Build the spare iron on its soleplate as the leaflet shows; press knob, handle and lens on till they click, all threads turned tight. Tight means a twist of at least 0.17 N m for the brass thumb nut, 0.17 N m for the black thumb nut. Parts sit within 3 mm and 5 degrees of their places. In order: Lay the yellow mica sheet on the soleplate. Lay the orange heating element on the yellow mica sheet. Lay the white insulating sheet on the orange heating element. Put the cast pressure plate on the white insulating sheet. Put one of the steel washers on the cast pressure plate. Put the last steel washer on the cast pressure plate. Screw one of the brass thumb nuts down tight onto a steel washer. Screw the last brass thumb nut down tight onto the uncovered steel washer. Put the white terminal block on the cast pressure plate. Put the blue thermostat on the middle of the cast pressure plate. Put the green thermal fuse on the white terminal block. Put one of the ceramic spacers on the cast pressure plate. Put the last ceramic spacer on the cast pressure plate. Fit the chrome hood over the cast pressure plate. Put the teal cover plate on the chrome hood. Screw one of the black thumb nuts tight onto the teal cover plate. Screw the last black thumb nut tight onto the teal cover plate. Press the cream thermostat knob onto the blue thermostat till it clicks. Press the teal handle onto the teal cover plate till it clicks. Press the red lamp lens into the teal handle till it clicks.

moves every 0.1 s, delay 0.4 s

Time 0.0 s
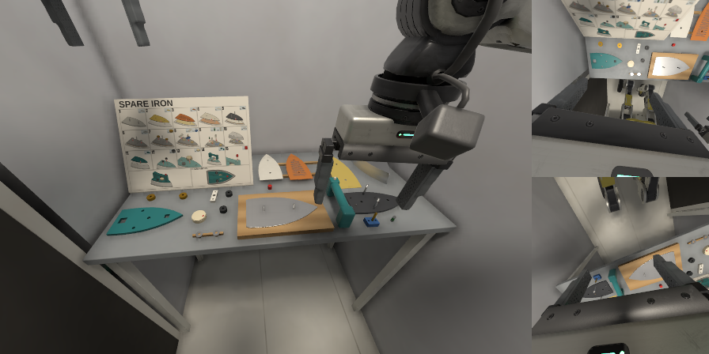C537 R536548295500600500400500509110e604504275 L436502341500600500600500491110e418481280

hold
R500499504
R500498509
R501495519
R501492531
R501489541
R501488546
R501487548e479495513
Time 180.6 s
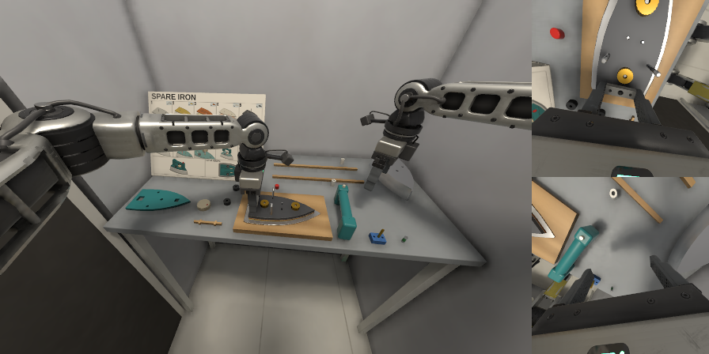C537 R578578345500600500572500570100e605515279 L493594338500600500491500400050e429529307

L500501500
L500503500
hold
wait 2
L500500500500500500510
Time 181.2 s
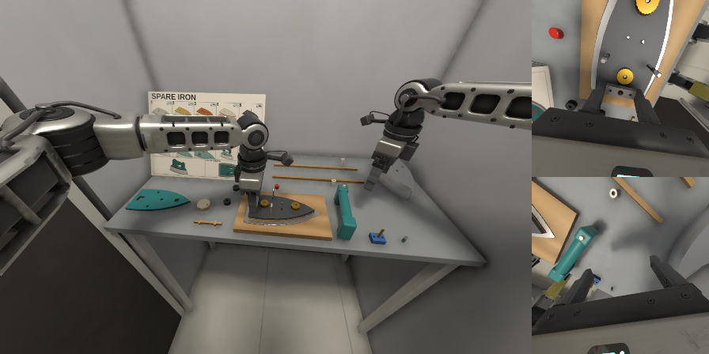C537 R578578345500600500572500570100e605515279 L493594338500600500491500400050e429529307

L500500500500500500508
hold
hold
L500496500
L500490500
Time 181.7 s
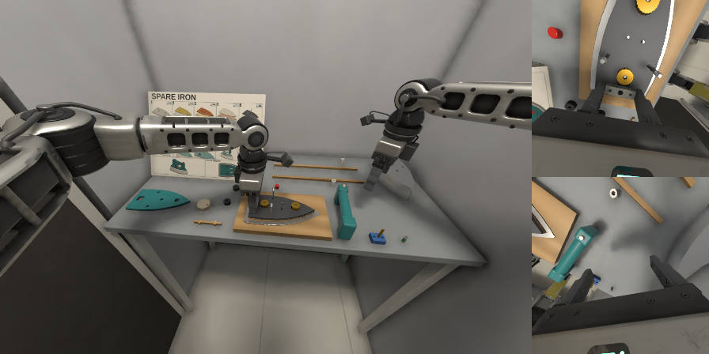C537 R578578345500600500572500570100e605515279 L493595338500600500491500400060e429530307

L495481501
L487474503
L477469506
L469470508e477486491
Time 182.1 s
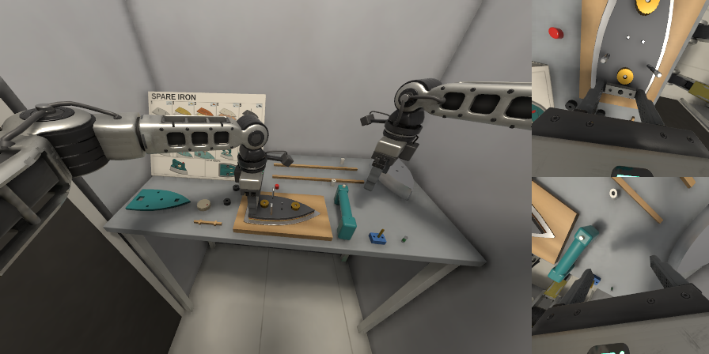C537 R578578345500600500572500570100e605515279 L493593338500600500491500400058e429529307

L462470509e473485488
L459468510e474486487
L460469510e477487487
L463472509
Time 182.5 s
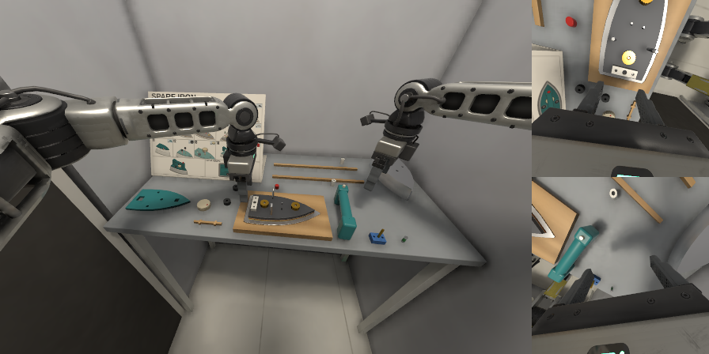C537 R578578345500600500572500570100e605515279 L486582340500600500491500400058e425525306

L469477507
L476483506500500500500
L482490505
L486496504
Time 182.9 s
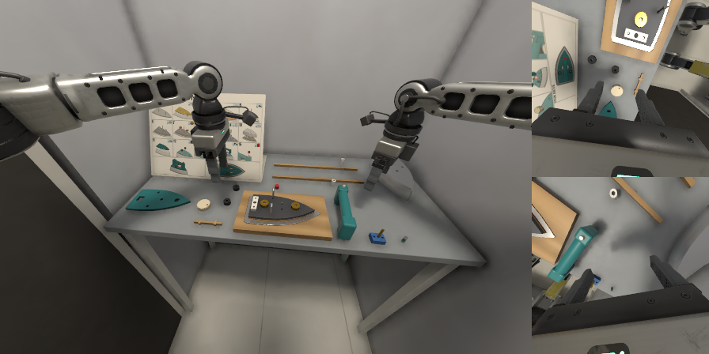C537 R578578345500600500572500570100e605515279 L469569344500600500491500400058e414519300

L490500503500500500500
hold
hold
hold
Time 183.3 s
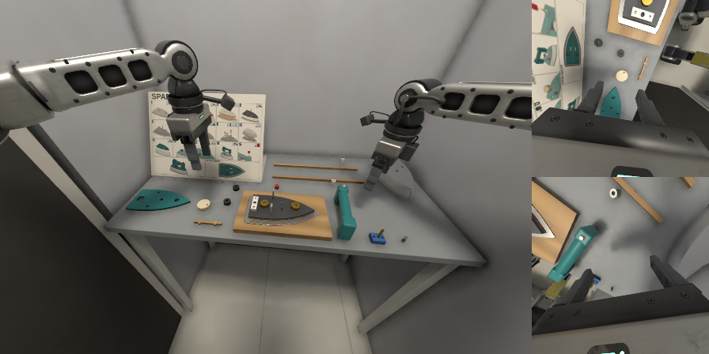C537 R578578345500600500572500570100e605515279 L459563346500600500491500400058e408517297

B496500500
B483500500
L500499499 B467500501
B456500501
B454500501
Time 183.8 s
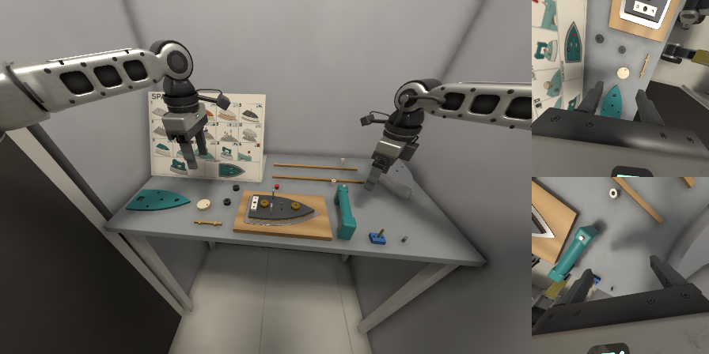C537 R578578345500600500572500570100e605515279 L458563347500600500491500400058e407517296

L500500500 B462500500
B477500500
hold
hold
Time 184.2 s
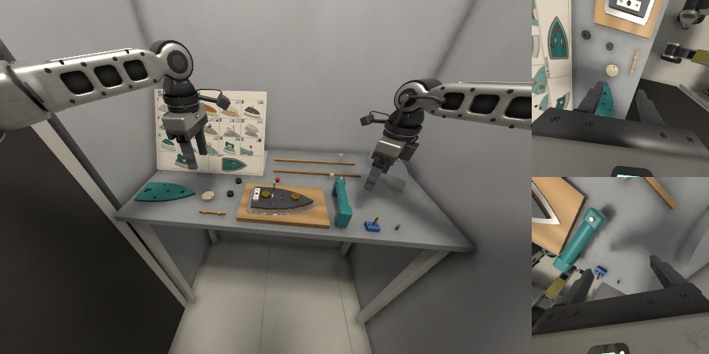C537 R578578345500600500572500570100e605515279 L458563347500600500491500400058e407517296

hold
hold
hold
hold
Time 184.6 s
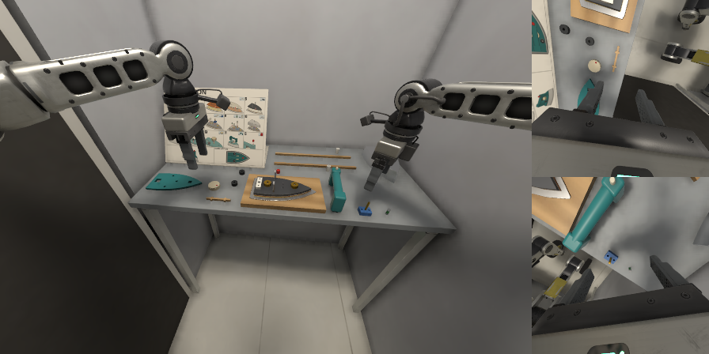C537 R578578345500600500572500570100e605515279 L458562347500600500491500400058e407517297

R499502499500505500460
R499504497500511500460
R498508493500520500460
R497511491500528500487
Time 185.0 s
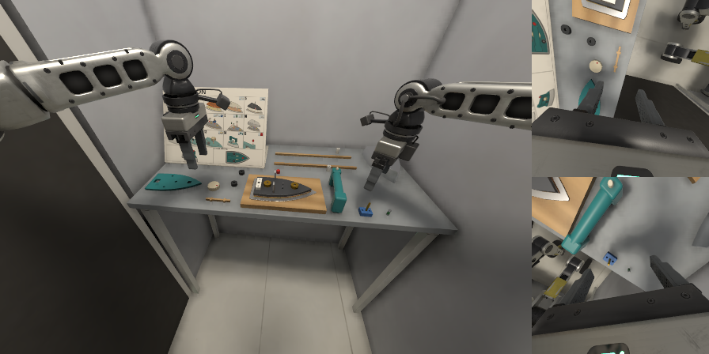C537 R578578345500600500572500570100e605515279 L458563347500600500491500400058e407517296

R496514489500534500500
R495516488500537500500
R495517489500536500500
R496517490500532500500e502500498
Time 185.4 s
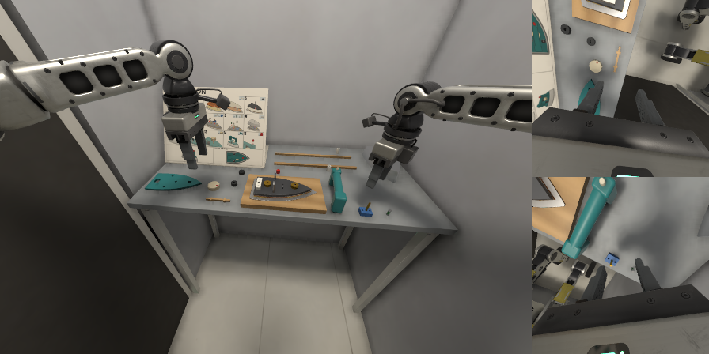C537 R578580344500600500582500557051e606516278 L458563347500600500491500400058e407517296

R498516493499522500500
R499513496500512500500
R499509499
R500503499500501500500
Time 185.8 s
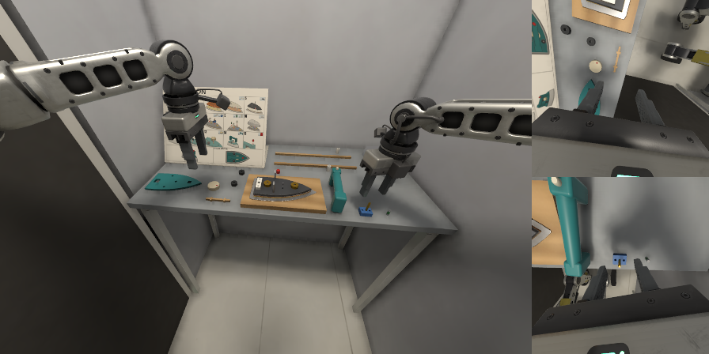C537 R576586339500600501600500509048e608517276 L458563347500600500491500400058e407517296

R500500500
hold
hold
R500506500
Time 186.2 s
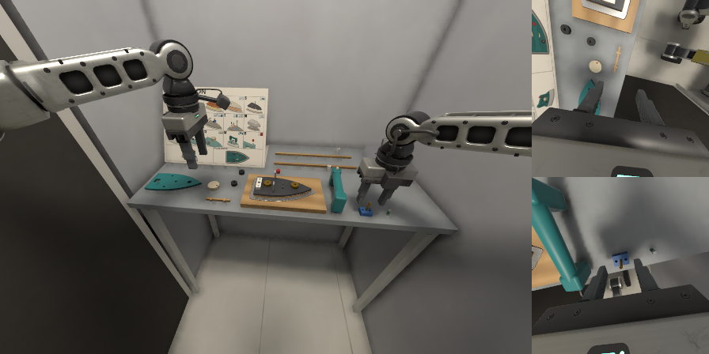C537 R575592337500600500599500487048e609517276 L458563347500600500491500400058e407517296

R500513499500499500500
R501520499
R500523499
R500519500
R500512500
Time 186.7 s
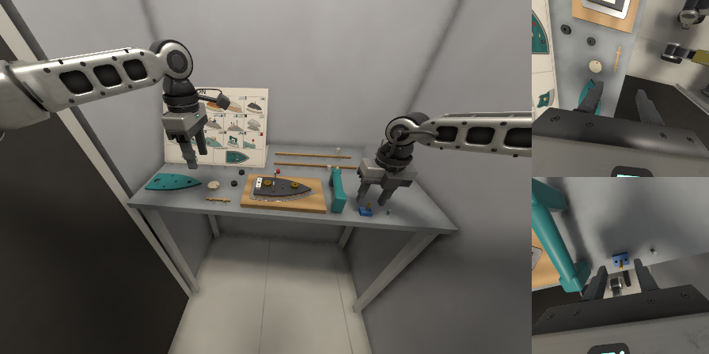C537 R575593337500600500599500487048e609518276 L458563347500600500491500400058e407517296

R500506500
hold
hold
hold
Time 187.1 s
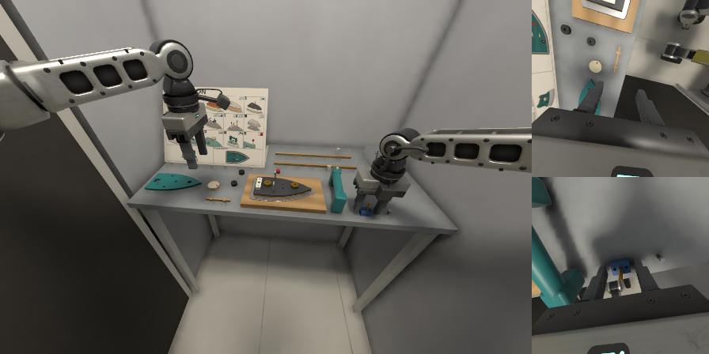C537 R575601337500600500599500488048e608521278 L458563347500600500491500400058e407517296

hold
R500500500500500500479
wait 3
R500496500
R500490500
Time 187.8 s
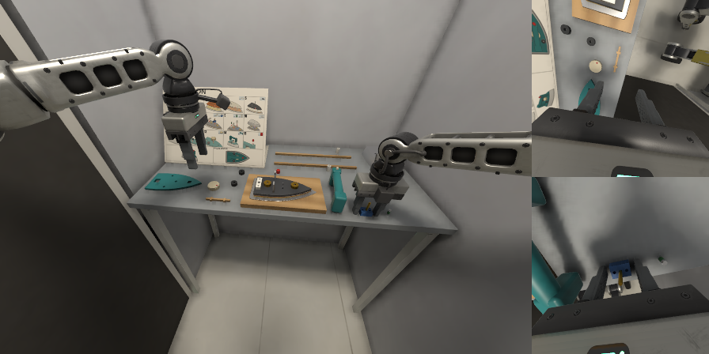C537 R575603337500600500599500488048e608522278 L458563347500600500491500400058e407517296

R499479501
R497468501
R493460502
R486458504e492481502
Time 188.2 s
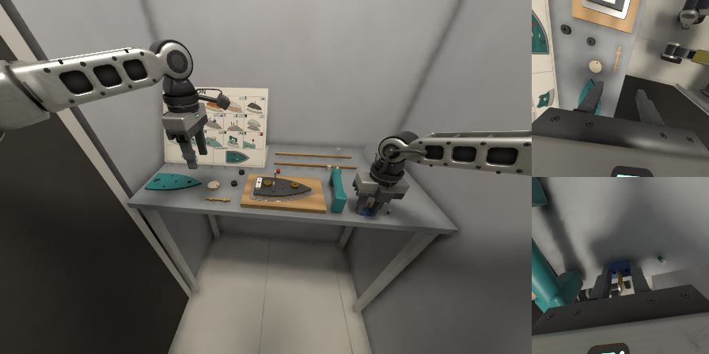C537 R575602337500600500599500488032e608522278 L458563347500600500491500400058e407517296

R475465509499498500500e483483510
R463480513499496500500e474488518
R455493516500488500500
R451498518501477500500
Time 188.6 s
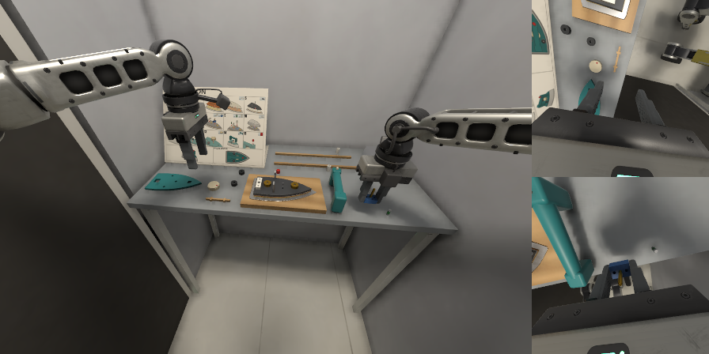C537 R573588337500600500599500488032e608517276 L458563347500600500491500400058e407517296

R453500517500468500500
R458500515500464501500
R462500513501462501500
R464500513501462500500
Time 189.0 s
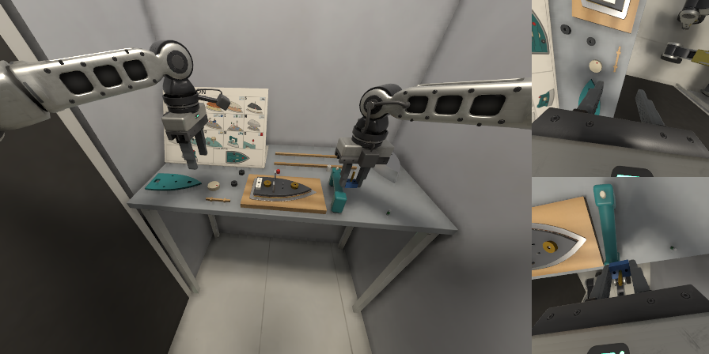C537 R557580343500600500600500501032e598512283 L458563347500600500491500400058e407517296

R465500512500462500500
R465500512500462500500
R466501512501462500500
R467503512501462500500
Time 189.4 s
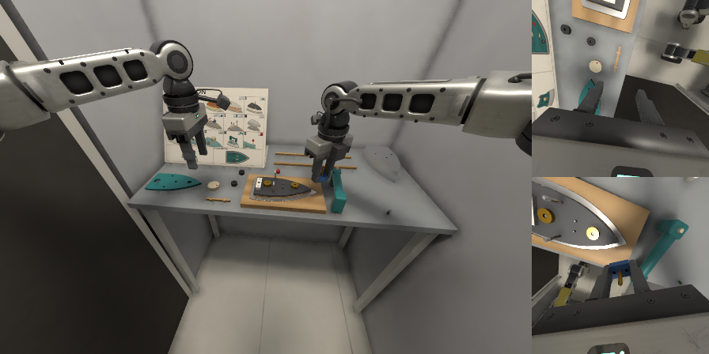C537 R539580349500600500585500552032e584515292 L458563347500600500491500400058e407517296

R471509511500466500500
R477517508500474500500
R485521505501483501500
R494519503501492501500
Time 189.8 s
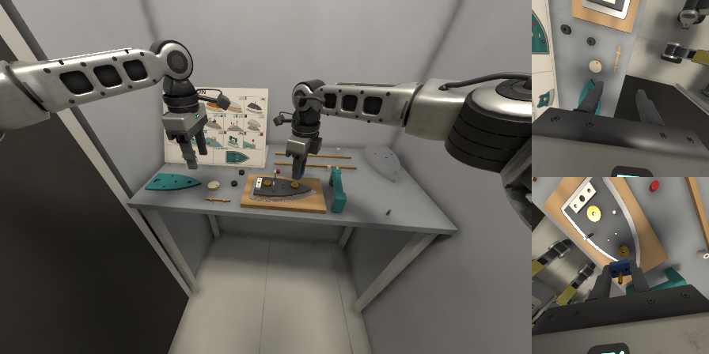C537 R524580355500600500544500590032e569519297 L458563347500600500491500400058e407517296

R499513501500498500500
hold
hold
hold
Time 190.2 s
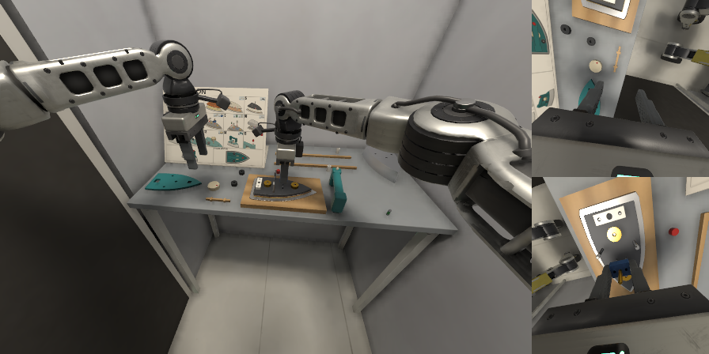C537 R515587358500600500512500599032e557525299 L458563347500600500491500400058e407517296

hold
hold
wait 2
R501503500
R502507501
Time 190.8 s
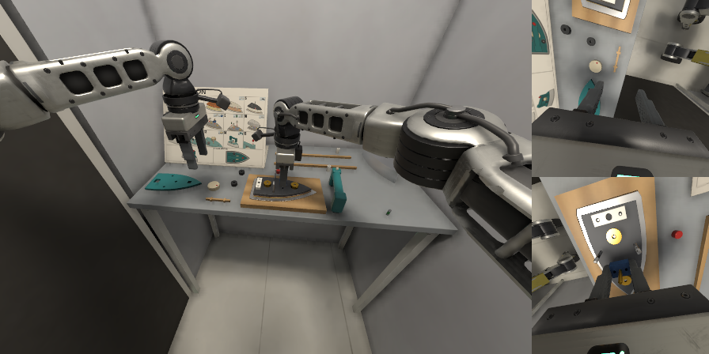C537 R515589358500600500511500599032e556527299 L458563347500600500491500400058e407517296

R502509501
R501508500500499500500
R500506500
R500506500
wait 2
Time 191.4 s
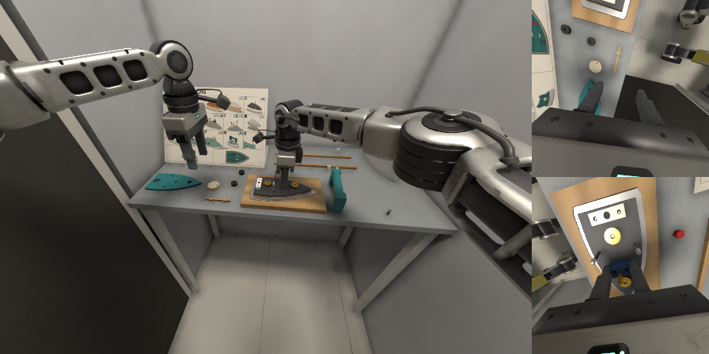C537 R516592358500600500512500599032e557528299 L458563347500600500491500400058e407517296

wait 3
R500502500
R500497500
R500493500
R500490500
R500493500
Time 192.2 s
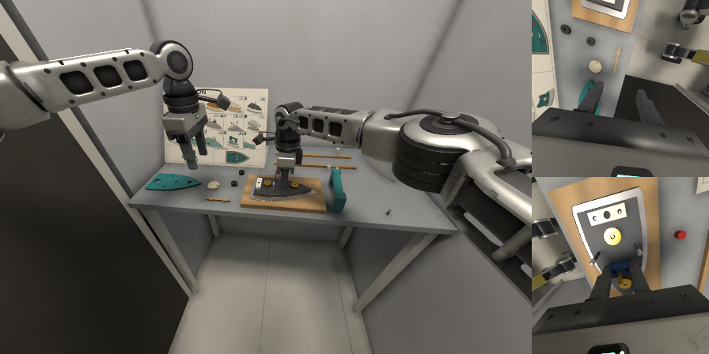C537 R516593358499600500511500599032e557529299 L458563347500600500491500400058e407517296

hold
hold
hold
hold
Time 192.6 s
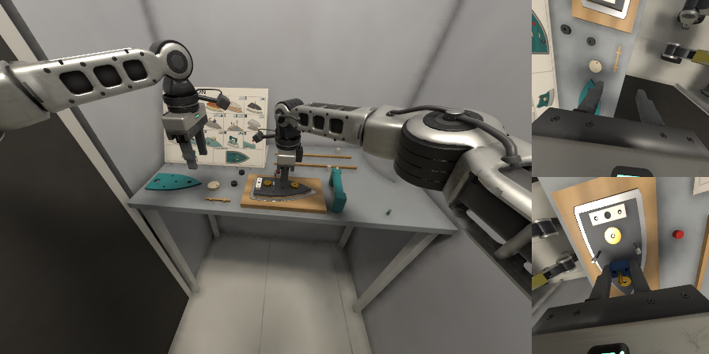C537 R516590358500600500511500599032e557528299 L458563347500600500491500400058e407517296

R499503500
R499507500
R499509500
R500508500
R500506500
R500505500
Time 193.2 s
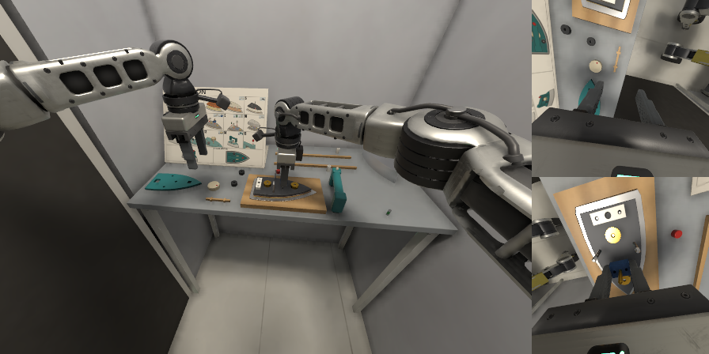C537 R516590358500600500511500599032e557528299 L458563347500600500491500400058e407517296

hold
hold
hold
hold
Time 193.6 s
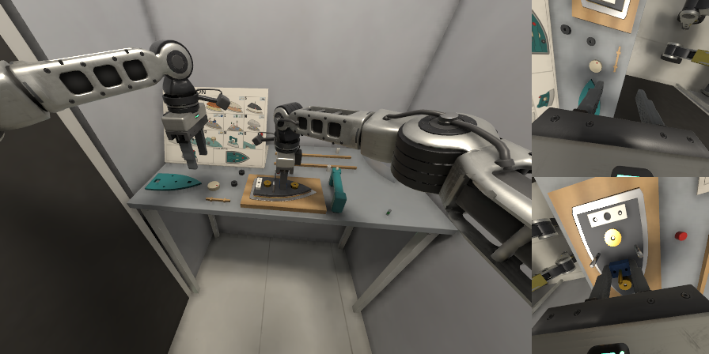C537 R515593358500600500511500599032e556529299 L458563347500600500491500400058e407517296

hold
R500501500
R500502500
R500502500
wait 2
R500502500500500500510
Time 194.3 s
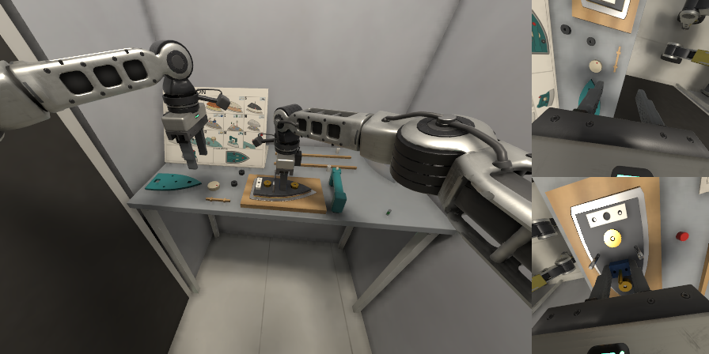C537 R515594358500600500511500599032e556530299 L458563347500600500491500400058e407517296

R500502500500501500509
hold
hold
R500496500
R500489500
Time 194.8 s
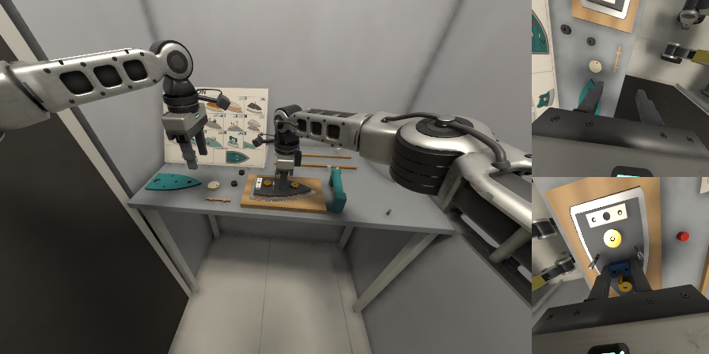C537 R515595358500600500511500599042e556530299 L458563347500600500491500400058e407517296

R504479499
R511467497500501500500
R524466493500504499500e526474496
R539475489499508498500
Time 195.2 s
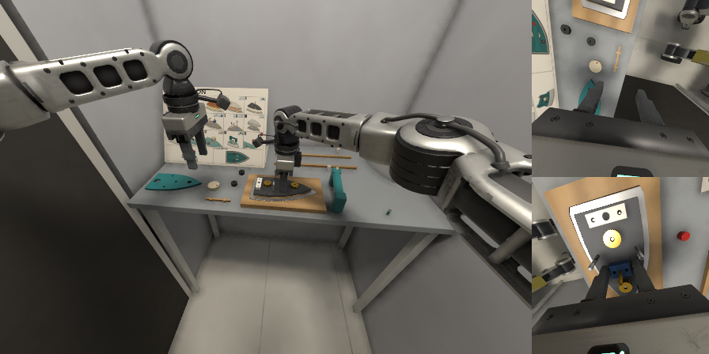C537 R515594358500600500512500599041e556530299 L458563347500600500491500400058e407517296

R550487486499510497500
R553495484499510497500
R554500484499510498500
R554501484499511497500
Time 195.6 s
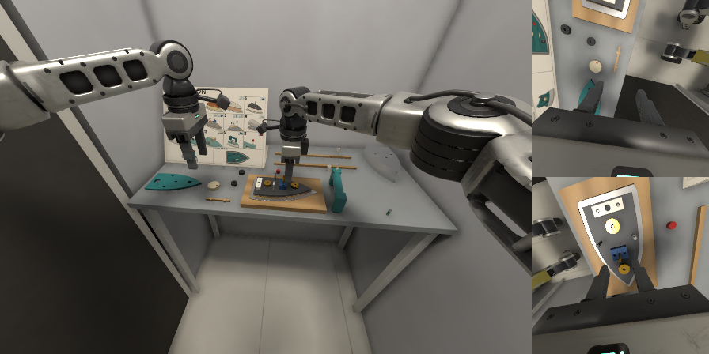C537 R520582357500600500514500599041e562522298 L458563347500600500491500400058e407517296

R554502484499511497500
R554501484498510497500
R555501484498510497500e532496479
R554501484498510497500
